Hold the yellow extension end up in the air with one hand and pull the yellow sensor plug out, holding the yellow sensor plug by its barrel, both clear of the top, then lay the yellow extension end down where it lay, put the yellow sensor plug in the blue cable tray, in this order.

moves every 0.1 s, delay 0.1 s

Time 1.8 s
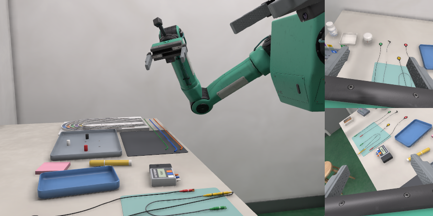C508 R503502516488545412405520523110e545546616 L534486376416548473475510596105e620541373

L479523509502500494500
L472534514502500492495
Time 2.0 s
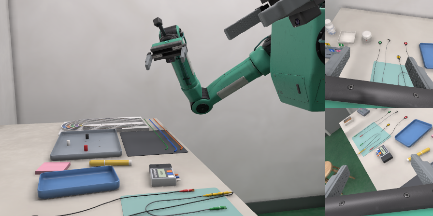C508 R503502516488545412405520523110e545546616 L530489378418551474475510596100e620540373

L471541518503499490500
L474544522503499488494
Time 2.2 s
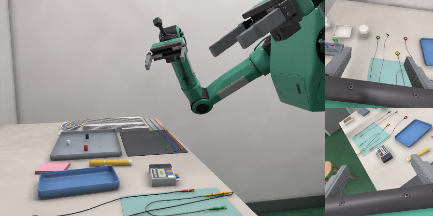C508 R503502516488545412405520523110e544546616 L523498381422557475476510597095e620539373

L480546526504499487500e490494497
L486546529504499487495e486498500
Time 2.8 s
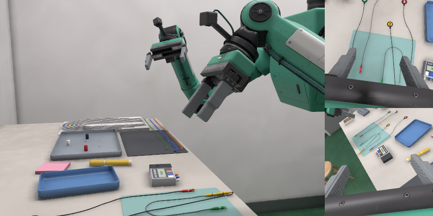C508 R503502516488545412405520523110e544546616 L515528399444580479477510597079e614534370

L514543536506499482500e485488497
L516541535506499481495e483488497
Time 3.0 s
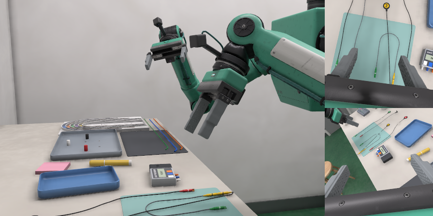C508 R503502516488545412405520523110e545546616 L517538407455587481477509597074e611530369

L517537530506499481500e481489500
L517533526506499481494e482494502
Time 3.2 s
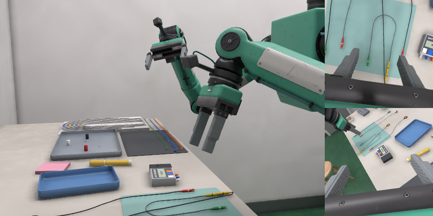C508 R503502516488545412405520523110e544546616 L521547414468593484477509597069e608528368

L516530522506499481500e481497504
L513527517505499481495e481498504
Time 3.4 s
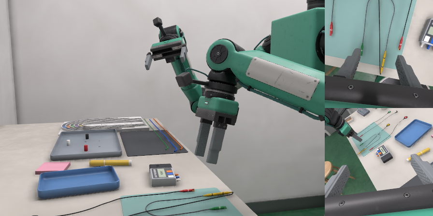C508 R503502516488545412405520523110e544546616 L524554419482598488477508597063e604526369

L509522511504499484500e483495503
L505515506504499488500e487492501
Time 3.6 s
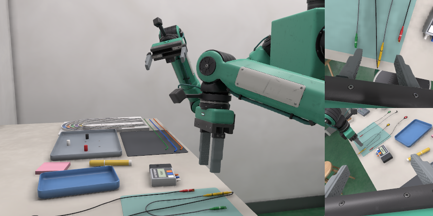C508 R503502516488545412405520523110e544546616 L526560422495599491478508597058e601525369

L503507502503500492500e491495501
L502502501
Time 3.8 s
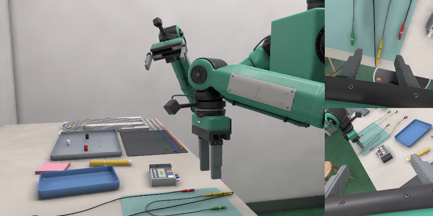C508 R503502516488545412405520523110e544546616 L527563423503600493478507597058e598524369

hold
L501499501
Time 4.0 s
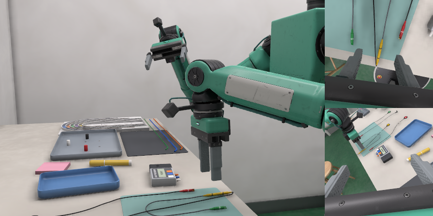C508 R503502516488545412405520523110e544546616 L527563423505600494478507597058e597523369

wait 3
L501498501
hold
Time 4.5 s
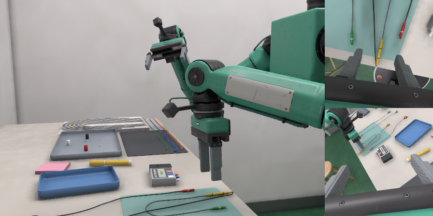C508 R503502516488545412405520523110e544546616 L527563423505600494478507597058e597523369

hold
L502499501500500500463
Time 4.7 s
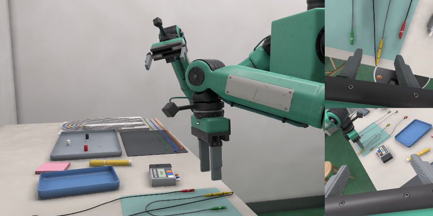C508 R503502516488545412405520523110e544546616 L527563423505600494478507597058e597523369

L503503502
L505508502500500500470
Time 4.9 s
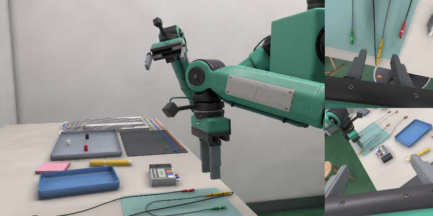C508 R503502516488545412405520523110e544546616 L527563423505600494478507597033e597523369

L505515502
L504519501
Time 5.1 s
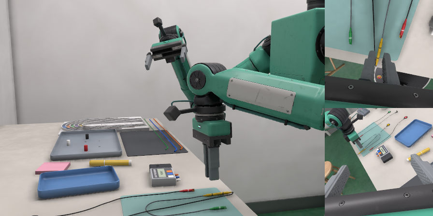C508 R503502516488545412405520523110e544546616 L528566423505600494478507597014e598523369

L501519501
L500515500
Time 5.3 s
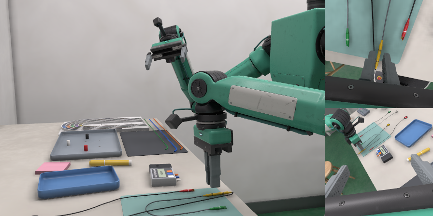C508 R503502516488545412405520523110e544546616 L529570423505600494478507597014e599524369

L499511501499501501500
L500508501
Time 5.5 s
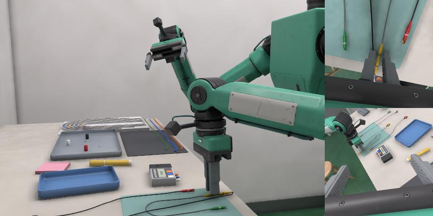C508 R503502516488545412405520523110e544546616 L529574423505600494478507597014e600525370

hold
hold
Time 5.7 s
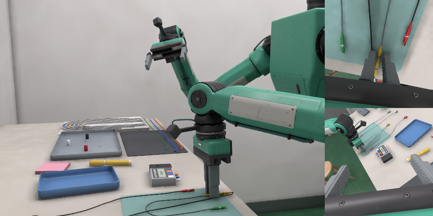C508 R503502516488545412405520523110e544546616 L528575423505600493479507597013e600526370

hold
L501501501
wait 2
R505505492500502497493 L501500501500500499487
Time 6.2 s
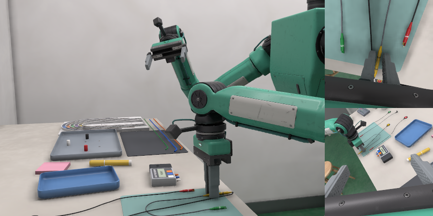C508 R503502516488545412405520523110e544546616 L528575423504600493479507597013e600526370

R510511481500503494486
R515517467501505491500
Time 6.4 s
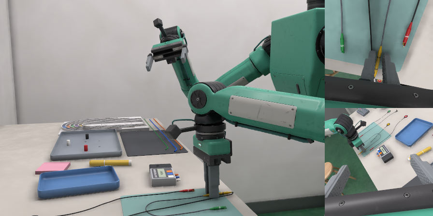C508 R504504514488546412406523525098e545546616 L528575423505600493479507597006e600526370

R517521458502507488493 L501499500
R517524454501508486500e500513465
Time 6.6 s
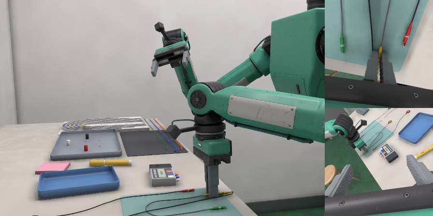C508 R507508506488547413409529529089e544548612 L528575423505600493479508597005e600526370

R516524453501508486493e502514462 L500498500501500500500
R515523452501508486500e502512460 L499493501503501501500
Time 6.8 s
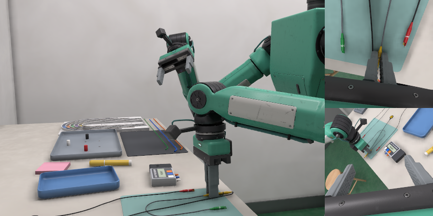C508 R510513496488549414415539534082e544551605 L529575423505600494479507598005e600526370

R514523452501508485493e502510459 L498487501506501501500
R512523452502509485500e504510458 L497483500511503501500
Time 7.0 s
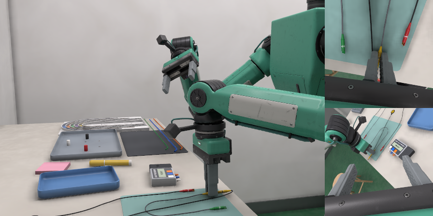C508 R513518485489551415421548539075e545553596 L528574423504600497480504598005e600526370

R510523452502509485494 L495481499516504502500
R509522452501509484500 L494481499518504503500
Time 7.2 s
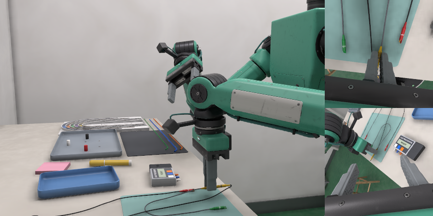C508 R515524474489554417430556545069e545556587 L527570423504600506482495598005e601524368

R508522452501509484493 L493483499518504503500
R507521454502509483500 L491484500518505502500
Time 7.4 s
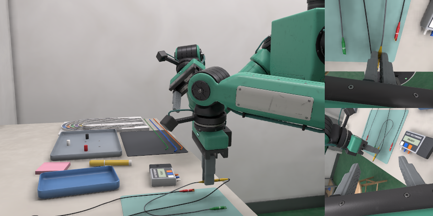C508 R517529463491556418441563550062e547557578 L525566422502598519485481597005e605521367

R505520456502510483493 L490484499518505502500
R503519458501510483500 L490485499519505502500
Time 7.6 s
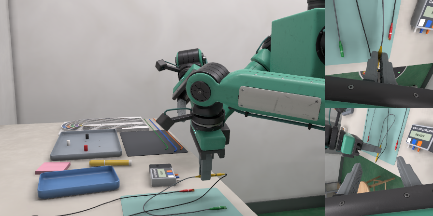C508 R518533453493558419453569554055e548557569 L523563422502595532489468594005e606520366

R503518460501510484493e503493470 L489484499519505503500
R503517463502510484500e497487477 L486483498518504503500
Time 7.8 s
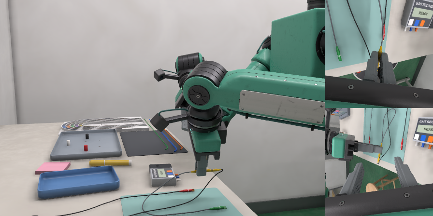C508 R519538444495560420466574558048e551557561 L521560422502589546493455589005e607520366

R501515468502509484493e493484482 L484482498517504502500
R501512474501508485500e492485487 L484484498514504501500
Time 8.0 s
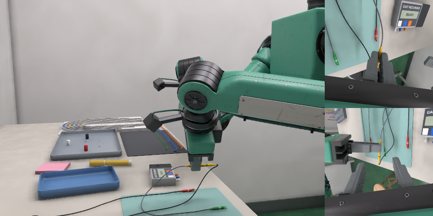C508 R519541436496562421479576561041e550555555 L518557421502582557497443582005e607521366

R501509480500507488493e491486491 L487487499509503501500
R501506487500505491500e493489494 L493492500504501501500
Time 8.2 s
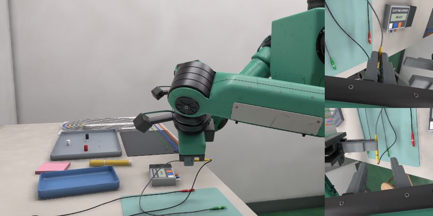C508 R520544430499563422491578563034e549551552 L514554420504576565499435576005e604523368

R501503493500504494500e496492495
R501500497500502497500e498495497 L501498501
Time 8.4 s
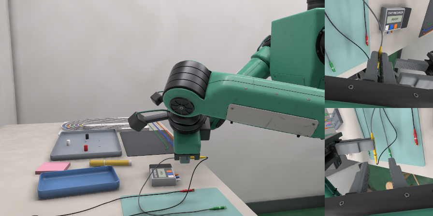C508 R520546427500563422498578563034e547549551 L513553420504575566500434575005e602524368

hold
R501499501500500500500
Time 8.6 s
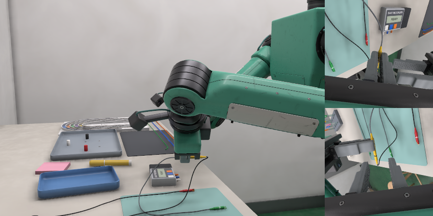C508 R520546427500563422500578563034e547548551 L513553420503575566500434575005e602524368

hold
R501499500500500500482
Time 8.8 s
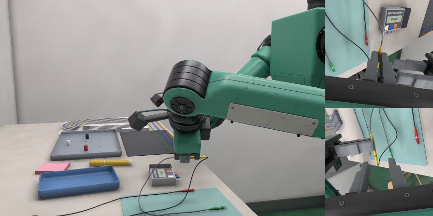C508 R520546427500563422500578563034e547548551 L513553420503575566500434575005e602524368

R500500497e498496497
R500502494500500500484e496493496
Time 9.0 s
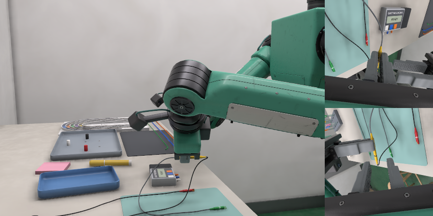C508 R520546426500563422500578563018e547548550 L513553420503575566500434575005e602524368

R499506490e497493493
R499507487e497491492
